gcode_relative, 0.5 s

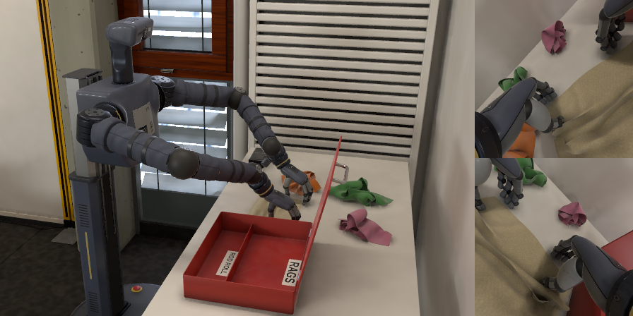R 620 31 816, 4 2 -100, 96 29 4, 47, tips 15 14 125, 21 77 126, 4 77 125, -13 77 121, -27 79 109. L 620 219 816, 4 0 -100, -99 11 -4, 44, tips 15 -20 124, 21 -79 126, 4 -78 126, -13 -77 122, -28 -79 110. Base. Camera 1031 -1624 1747, -31 87 -38, 94 33 0

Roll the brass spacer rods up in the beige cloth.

T1 G91 G1 X-0.1 Y0.5 Z-0.4 A-0.1 B-0.3 C0.0 S25.3
T1 M100 (thumb) 1.2 16.3 -3.2
T1 M100 (index) 0.0 -8.9 -2.0
T1 M100 (middle) 0.0 -3.9 -1.0
T1 M100 (ring) 0.0 -6.8 0.0
T1 M100 (little) 0.0 -5.6 0.0
T2 G91 G1 X-0.1 Y0.1 Z-0.6 A-0.1 B-0.4 C0.0 S36.3
T2 M100 (thumb) -0.1 -0.2 -0.6
T2 M100 (index) 0.0 2.2 -0.5
T2 M100 (middle) 0.0 3.4 -0.5
T2 M100 (ring) 0.0 -1.2 0.0
T2 M100 (little) -0.1 -1.1 0.0
